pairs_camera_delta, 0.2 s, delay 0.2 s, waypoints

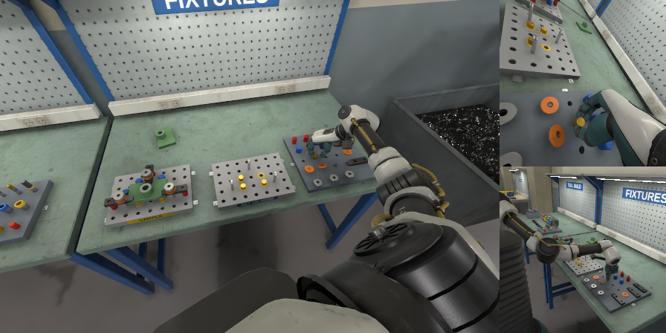R 271 -48 858, 0 64 77, -87 -38 32, 12, tips 15 33 124, 24 60 125, 6 60 125, -10 40 61, -21 39 55. Base. Head -30 50. Camera 1535, 0 -64 -77

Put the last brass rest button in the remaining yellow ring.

position x=-50 y=-10 z=-43 rotation rx=+0.0 ry=-0.1 rz=+0.0 grip=-12 thumb thumb_x=+1 thumb_y=+14 thumb_z=-4 index index_x=-1 index_y=-6 index_z=-2 middle middle_x=+0 middle_y=-7 middle_z=-3 ring ring_x=+0 ring_y=+1 ring_z=-3 little little_x=+0 little_y=+1 little_z=-3 | base forward=+0 left=+1 turn_left=+0.0 | head pan=+0.2 tilt=+0.0
